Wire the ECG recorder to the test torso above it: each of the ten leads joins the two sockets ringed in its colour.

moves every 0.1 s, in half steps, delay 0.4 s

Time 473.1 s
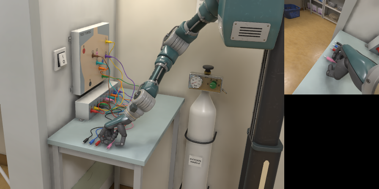C521 R476666535492595469403499523013t517527606i518568607m506543574r490540566l478539559e541572600

R501506499
R501500499
hold
Rt500499501
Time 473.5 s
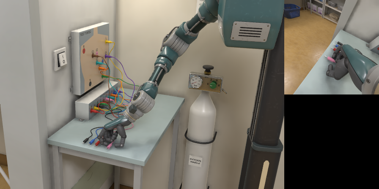C521 R476668535493594468403500523013t517527606i518568607m506543574r490540566l478539559e541573599

hold
hold
hold
Rt500502500i500498500
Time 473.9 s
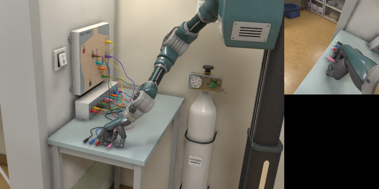C521 R476668535493594468403500523013t517527606i518568607m506543574r490540566l478539559e541573599

Rt500505500i500495500
hold
Ri501495500
Ri501495500
Ri500495500
Rt500502500i500495500
Rt499503500i500495500
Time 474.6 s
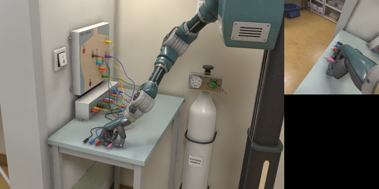C521 R476668535493594468403500523008t518531606i518564607m506543574r490540566l478539559e541573599

Rt500504500i501495500
Rt500503498i501496498r500500499
Rt501509495i502492494m500500497r500500497l501500498
Rt501512493i502489492
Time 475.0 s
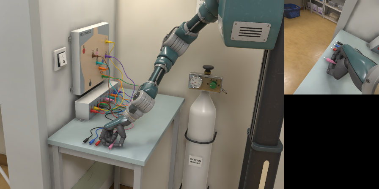C521 R476668535493595468403500523003t518532606i518558608m506543574r490540566l478539559e541573599

Rt501508496i501493496m500500497r500500497l501501497
Rt501504498i500496498m500500497r500500497
Rm500500497r500500497l501500498
Rm500500497r500500497l500500498
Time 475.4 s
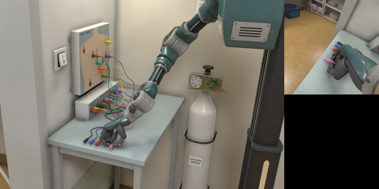C521 R476668535493595468403500523000t518534606i519556607m506543573r490540565l479539559e541573599

R501498499m500500497l500500498
Rm500500497r500501497l500500498
Rt501506498i501493497m500500497l500501498
hold
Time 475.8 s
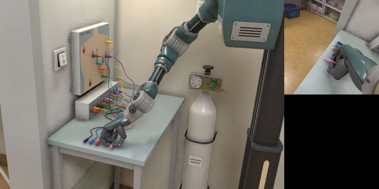C521 R476668535493594468403500523000t518535605i519556607m506543569r490540561l479540556e541573599

Rm500501498r499501499l500501498
hold
hold
R501500499m500501500r500501499
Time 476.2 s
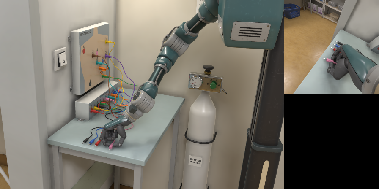C521 R476668535493594468403500523000t518535606i519556607m506543565r490541558l479540553e541573599

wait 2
R501496499
R501488499
R497472500500506500500
R496456504500512500500
R494440511497520500500
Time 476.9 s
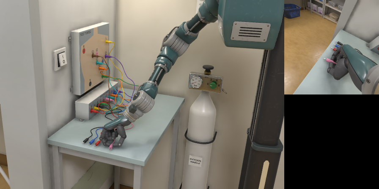C521 R476668535493594468403500523001t518535606i519556608m506545563r490542556l478541551e541573599

R494434520494528500500e508478528
R494436528493534501500e511480528
R495444535493538501500t501508497i501493496r500501499l500501500e515486524
R501454541494538500500t501509496i501491495e520490523
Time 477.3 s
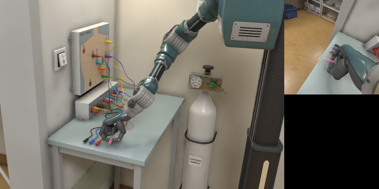C521 R475661536491594468404500528001t518535606i519556608m506545563r490542556l478541551e541571601

R504462547494538500500t501508496i501492496m500500499e521490521
R507468550494538500500t501506497i501493497e522492520
R508470554494540500500e524490521
R514472560494540500500e527488524
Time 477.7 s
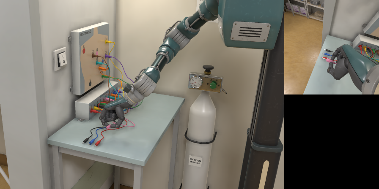C521 R473648543482593467414501551001t518535606i519556608m506545563r490543556l478542551e543568606

R515472564493538501500e528486526
R519474568493538501500e532482527
R522474571494538500500e532480527
R526474575494540500500e534476529
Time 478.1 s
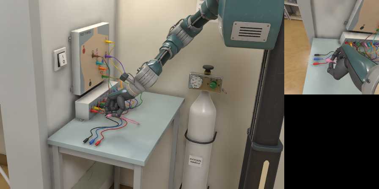C521 R474641554473591470431504573001t518535606i519556608m506545562r490543556l478542551e548566611

R527474577494540500500e535474530
R527472579494538500500e535470530
R530472582494538500500e536466531
R532470584494538500500e536460532
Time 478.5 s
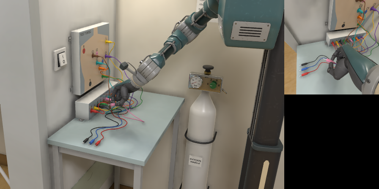C521 R478636569464590474454507588001t518535606i519556608m506545562r490543556l478542551e554562616

R530468585494540500500e535458530
R529466587496540501500e534454529
R526462587496538501500
R522454585494538500500
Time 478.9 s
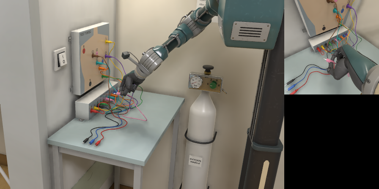C521 R483630586457588481480511597001t518535606i519556608m506545562r490543556l478542551e562556623

R515448584494538500500
R499436579494536500500
R481430575494532500500
R454432565497524500500t501507497i501492495
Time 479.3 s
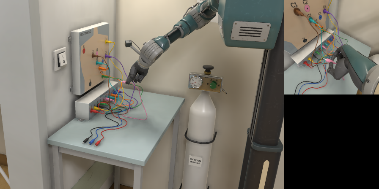C521 R489622605452587491508515599001t518535606i519556608m506545562r490543556l478542551e569547629

R433442557500518500500i501493495
R422460543
R423476533500504500500i501493496e452512488
R438488525
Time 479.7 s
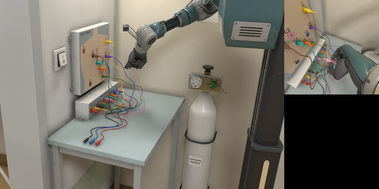C521 R487609622450587499531519593001t518535606i519556608m506545562r490543556l478542551e572539632

R453492518t502509496i502491495
R469496511t501507497i501493496
R480496505t501506497
R489498503
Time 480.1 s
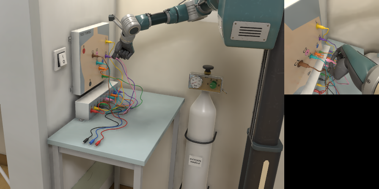C521 R471602631451587501537520591001t518535606i519555608m506545562r490543556l478542551e564540630

R494498500
R499498499501500501500
hold
hold
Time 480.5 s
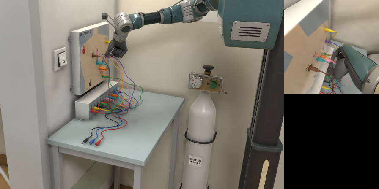C521 R465602634451587501537520591001t518534606i519555608m506545562r490543556l478542551e558542628

hold
hold
hold
R503498497
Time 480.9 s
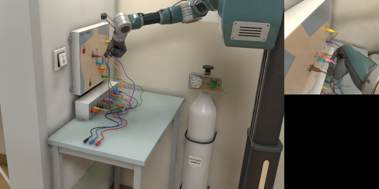C521 R464602634450587502537520591001t518534606i519555608m506545562r490543556l478542551e558542628

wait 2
R494496500499498496500
R489496503497498491500
R483494505497498491500
R483496505497498491500
R486498506
R490500501
R494500500
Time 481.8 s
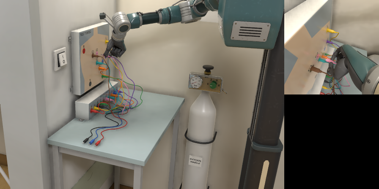C521 R463601634453588500537520591001t518534606i519555608m506545562r490543556l478542551e556543627

R494498500
hold
R497496497
R499494499
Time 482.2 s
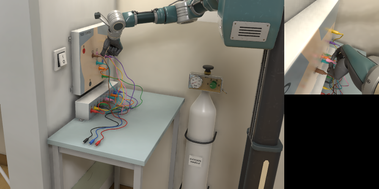C521 R460602636456590498537520591001t518534606i519555608m506545562r490543556l478542551e552543626

R499492499
R496494499t502508497i502492495
R496498499t502510496i502490494
R493500499t502511495i502489493
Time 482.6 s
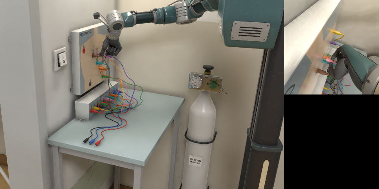C521 R459602636456590499537519591001t518534606i519555608m506545562r490543556l478542551e551544626

R492500500t502513494i503488492
Rt503514493i502486490
R496498499i501485489
Rt504514493i503486491
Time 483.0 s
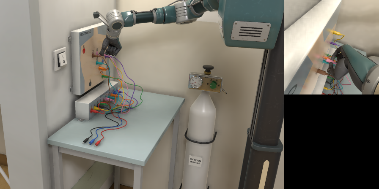C521 R459601636456590499537519591000t518535606i519555608m506545562r490543556l478542551e551544625

hold
hold
hold
hold
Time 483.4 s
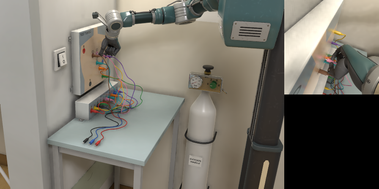C521 R458601636456590499537519591000t517535606i519555608m506545562r490543556l478542551e550544625

hold
hold
hold
hold
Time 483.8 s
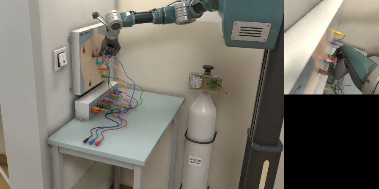C521 R458601636456590499537519591000t517535606i519555608m506545562r490543556l478542551e550544625

hold
R500494497501502504500t505518491i504483488m500500501
R500494497501504507500t506526483i506477480r500500501
R499492496503504509500t505527482i506476479
R497492497504504510500t506527481i507475478
R494490500504506510500r500500499
R490488501504506510500
R487490501
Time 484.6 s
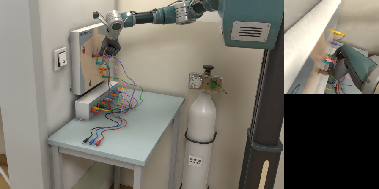C521 R458601636454589500538520590000t517536606i519555608m506545563r490543556l478542551e551544625

R487492501
R484492501
R483492503
R480492503
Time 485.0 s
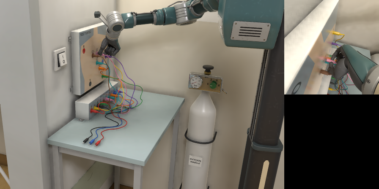C521 R457600636449586504540520590000t517536606i518556609m506545563r490543556l478542551e551545625

R479492504
R479494504i507473476
R480494503t505526480i507473477
R480494503
